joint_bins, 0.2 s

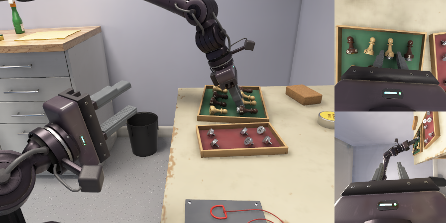R joints 46 15 -68 80 -23 37 -47, 452 219 181, -14 98 16, -2 16 -99, 38. L joints 108 100 -126 89 -49 -14 -70, 411 647 24, 35 26 -90, 56 -83 -3, 35. Torso joints 691. Camera 803 -10 350, -67 61 -43, 69 72 -5

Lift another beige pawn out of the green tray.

128 128 128 129 128 128 128 87 130 140 144 141 110 121 126 81 128
